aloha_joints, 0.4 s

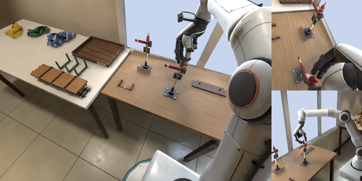R joints -24 23 72 -23 88 -44, 594 259 290, -31 -29 -90, 68 59 -43, 29, tips 21 41 177, 33 92 178, 8 92 178, -14 57 94, -30 55 84. Torso joints 480. Base. Camera 5 196 738, 52 31 -80, 52 -85 0
[-0.418, 0.402, 1.254, -0.400, 1.533, -0.763, 0.22, 0.021, 0.041, 0.177, 0.033, 0.092, 0.178, 0.008, 0.092, 0.178, -0.014, 0.057, 0.094, -0.030, 0.055, 0.084, 0.480, 0.000, 0.000, 0.000]

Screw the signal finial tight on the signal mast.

[-0.419, 0.451, 1.185, -0.328, 1.679, -1.573, 0.22, 0.021, 0.040, 0.177, 0.033, 0.092, 0.178, 0.009, 0.092, 0.178, -0.014, 0.057, 0.094, -0.030, 0.055, 0.084, 0.480, 0.000, 0.000, 0.000]
